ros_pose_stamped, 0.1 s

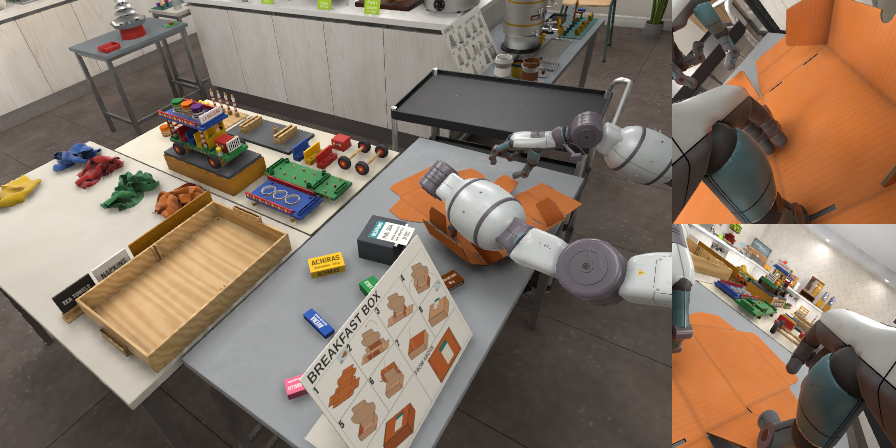R 923 -182 96, 42 16 -89, 83 33 45, 36, tips 32 20 144, 22 99 147, 8 54 93. L 915 50 23, 10 -4 -99, 20 98 -2, 77, tips 21 -8 152, 29 -106 154, 6 -105 155. Base. Camera 385 1021 959, 58 -50 -64, -72 -69 -11
right_pose: {position: {x: 0.9228, y: -0.1819, z: 0.0956}, orientation: {x: 0.547, y: 0.805, z: 0.189, w: 0.133}}
right_gripper: {position: 0.0358}
right_thumb: {thumb_x: 0.0317, thumb_y: 0.0205, thumb_z: 0.1435}
right_index: {index_x: 0.0221, index_y: 0.0992, index_z: 0.1466}
right_middle: {middle_x: 0.0085, middle_y: 0.0542, middle_z: 0.0931}
left_pose: {position: {x: 0.9146, y: 0.0499, z: 0.0228}, orientation: {x: 0.102, y: 0.993, z: -0.014, w: 0.051}}
left_gripper: {position: 0.0768}
left_thumb: {thumb_x: 0.0210, thumb_y: -0.0084, thumb_z: 0.1524}
left_index: {index_x: 0.0289, index_y: -0.1060, index_z: 0.1543}
left_middle: {middle_x: 0.0061, middle_y: -0.1052, middle_z: 0.1545}
base: {forward: 0.0000, left: 0.0000, turn_left: 0.000}

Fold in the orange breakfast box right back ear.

right_pose: {position: {x: 0.9193, y: -0.2134, z: 0.0691}, orientation: {x: 0.547, y: 0.796, z: 0.214, w: 0.146}}
right_gripper: {position: 0.0396}
right_thumb: {thumb_x: 0.0268, thumb_y: 0.0165, thumb_z: 0.1445}
right_index: {index_x: 0.0216, index_y: 0.0993, index_z: 0.1464}
right_middle: {middle_x: 0.0082, middle_y: 0.0543, middle_z: 0.0935}
left_pose: {position: {x: 0.9150, y: 0.0506, z: 0.0012}, orientation: {x: 0.103, y: 0.993, z: -0.010, w: 0.049}}
left_gripper: {position: 0.0732}
left_thumb: {thumb_x: 0.0210, thumb_y: -0.0115, thumb_z: 0.1528}
left_index: {index_x: 0.0303, index_y: -0.1049, index_z: 0.1544}
left_middle: {middle_x: 0.0061, middle_y: -0.1047, middle_z: 0.1546}
base: {forward: -0.0001, left: -0.0002, turn_left: 0.000}
